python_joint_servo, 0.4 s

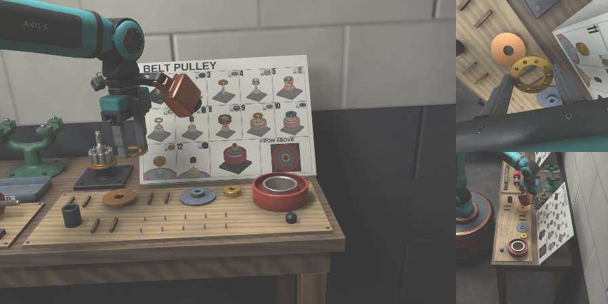R joints -8 4 100 0 76 81, 687 91 112, 0 -1 -100, 95 31 0, 58. Camera 195 -633 418, 69 63 -36, 66 -75 -5
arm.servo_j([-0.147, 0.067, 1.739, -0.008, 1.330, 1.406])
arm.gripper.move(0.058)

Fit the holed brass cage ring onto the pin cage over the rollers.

arm.servo_j([-0.300, 0.108, 1.627, 0.001, 1.402, 1.817])
arm.gripper.move(0.048)
